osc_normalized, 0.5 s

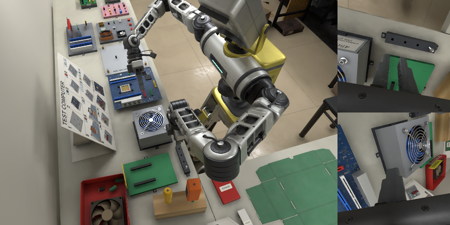R 349 -218 143, 7 70 -71, 7 70 71, 0. L 304 85 112, 0 -1 -100, 10 99 -1, 16. Base. Camera 536 562 996, -23 -56 -80, -92 39 -1

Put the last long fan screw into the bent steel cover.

[0.000, 0.000, 0.000, 0.000, 0.000, 0.000, 1.00, 0.005, 0.517, -0.306, 0.000, 0.000, 0.000, 0.71, 0.000, 0.000, 0.000]
